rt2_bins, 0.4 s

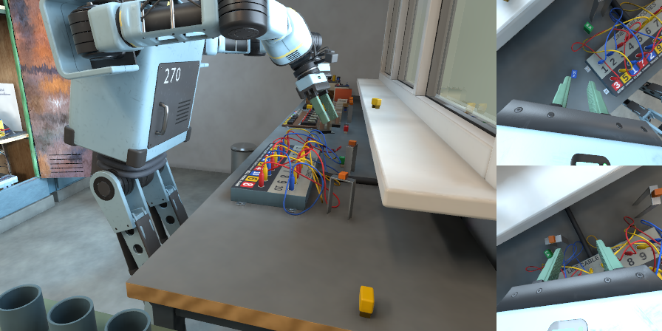R 527 17 178, 51 -15 -85, -27 -96 1, 63. L 474 296 190, 24 -32 -92, -80 -59 -1, 31. Base. Camera 558 -946 347, -25 92 -32, 96 26 2

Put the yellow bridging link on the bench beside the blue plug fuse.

0 92 74 152 128 128 128 109 181 137 157 125 126 119 182 128 128 128
